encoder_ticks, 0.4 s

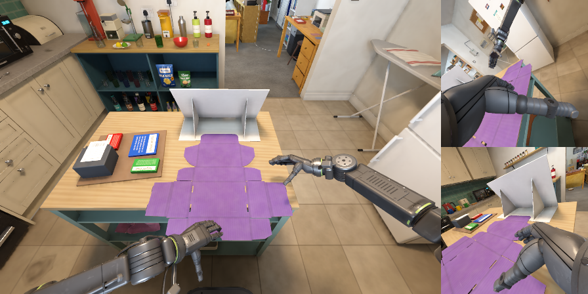R joints 36 58 -56 82 136 -44 -19, 504 -214 960, -26 81 -53, 95 30 -1, 81, tips 13 -11 103, 18 89 104, 3 90 105, -11 90 102, -24 88 86. L joints 1 50 -58 137 9 -42 21, 279 40 903, 14 -21 -97, -56 79 -25, 81, tips 76 16 77, 18 -89 104, 3 -90 105, -10 -90 102, -24 -88 86. Torso joints 823. Base. Head 0 47. Camera 132 -1 1493, 68 0 -73, 0 -100 0
2455,2708,1413,2985,3601,1549,1833,81,13,-11,103,18,89,104,3,90,105,-11,90,102,-24,88,86,2058,2614,1393,3601,2152,1571,2282,81,76,16,77,18,-89,104,3,-90,105,-10,-90,102,-24,-88,86,823,0,0,2048,2049,2582

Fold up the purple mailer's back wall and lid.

2461,2701,1405,2974,3605,1563,1878,60,13,5,104,18,76,106,3,77,105,-10,77,102,-24,80,90,2048,2609,1390,3576,2140,1597,2279,81,95,9,51,18,-89,104,3,-90,105,-11,-90,102,-24,-88,86,823,0,0,2048,2048,2582
